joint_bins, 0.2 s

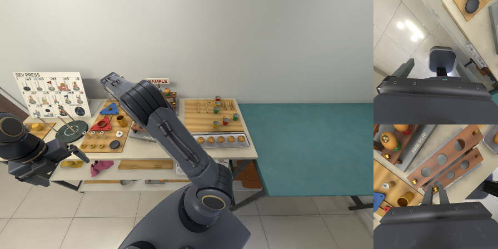R joints -32 54 -41 62 0 74 90, 595 -180 163, 1 -22 -98, -100 -7 1, 15. L joints -22 16 -2 96 -19 76 26, 420 149 250, 0 0 -100, 0 -100 0, 110. Torso joints 538. Base. Head -41 50. Camera 31 -50 688, 48 -42 -77, -66 -75 0

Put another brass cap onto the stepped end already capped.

132 147 134 107 131 131 130 0 128 128 128 128 128 128 128 255 128 128 128 128 128 128
